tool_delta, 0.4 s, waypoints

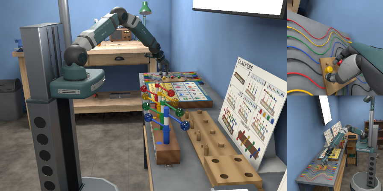R 128 501 1909, 0 100 0, 68 0 73, 19, tips 16 23 125, 15 71 126, 6 43 74. Base. Camera 541, -1 32 95, 100 2 0

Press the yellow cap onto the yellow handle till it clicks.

R500499514500500500487t500509500i500490500m500500501 B500500500
